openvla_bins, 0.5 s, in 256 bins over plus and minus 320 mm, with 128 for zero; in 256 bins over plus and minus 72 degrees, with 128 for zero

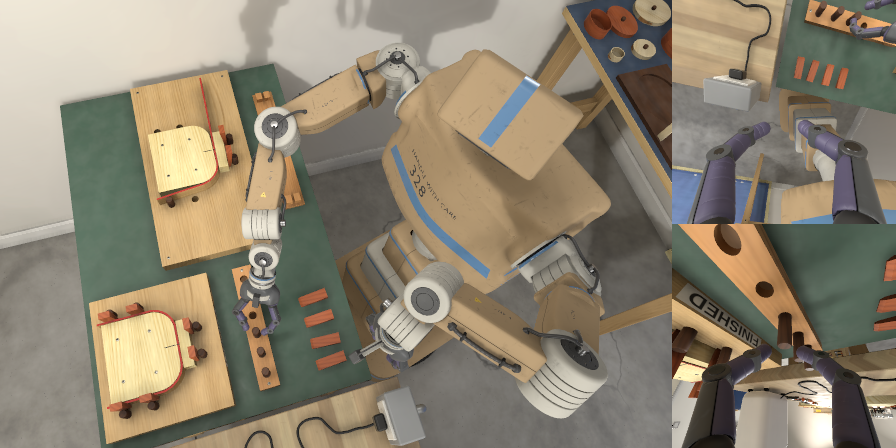R -195 252 1238, -18 83 54, 97 24 -4, 29, tips 0 -23 146, 0 22 146. L 93 236 986, -6 38 92, -53 -80 30, 32, tips 0 24 146, 0 -24 147. Base. Camera 1327, 6 -38 -92

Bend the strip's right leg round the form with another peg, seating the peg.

128 130 133 128 128 128 54 128 129 128 128 127 128 128 128 128 128 128 128 65 128 128 128 128 128 128 128 128 128
